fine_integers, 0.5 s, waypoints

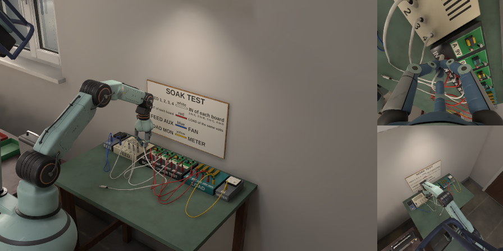R 610 42 115, -1 0 -100, 50 -87 0, 1, tips 0 -8 146, 7 4 146, -10 5 148. Base. Camera -738 -1161 1131, 74 51 -45, 58 -81 3
60969,4169,11460,-30313,-8147,70,137,0,-762,14595,666,369,14602,-967,484,14769,0,0,0

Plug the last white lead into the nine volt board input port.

60925,4062,10873,-30332,-8140,-44,0,0,-643,14539,491,334,14552,-488,334,14544,6,17,0
